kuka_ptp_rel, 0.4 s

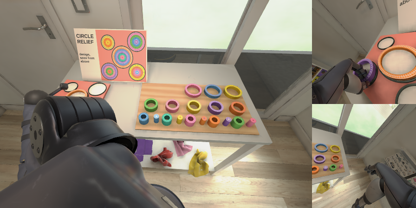R joints 91 35 -64 117 -115 105 -108, 499 -101 348, 0 0 -100, 100 0 0, 96, tips 15 -12 123, 21 106 124, 4 106 125, -13 107 122, -28 104 102. L joints -39 9 82 110 17 -73 36, -25 698 49, -2 10 -100, 20 -98 -10, 7, tips 16 -36 124, 24 -58 126, 7 -58 125, -10 -43 56, -22 -42 51. Torso joints 705. Base. Head 49 52. Camera 100 57 610, 40 47 -79, 75 -66 0

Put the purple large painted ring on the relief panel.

L: PTP_REL {A1 0.24, A2 0.10, A3 -0.25, A4 -0.71, A5 -0.27, A6 0.58, A7 -0.06}
L: GRIP(0.0)
L: SET_thumb({thumb_x -1.1, thumb_y -0.9, thumb_z -0.7})
